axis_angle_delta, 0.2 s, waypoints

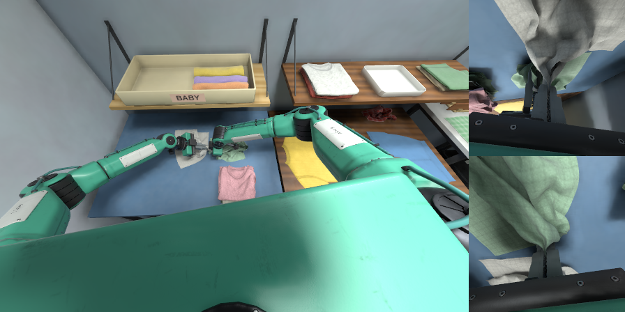R 604 10 34, 20 20 -96, -97 17 -17, 2. L 616 66 88, 18 -71 -68, 96 -3 29, 2. Base. Camera 122 -11 807, 49 -9 -87, -18 -98 0

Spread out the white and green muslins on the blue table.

right position: 0.3 0.3 0.9; rotation: 0.99 -0.16 0.07 14.1; gripper: 0.0
left position: 0.5 0.8 -0.6; rotation: 0.98 -0.11 0.16 6.4; gripper: 0.1
base: 0.0 0.0 0.0
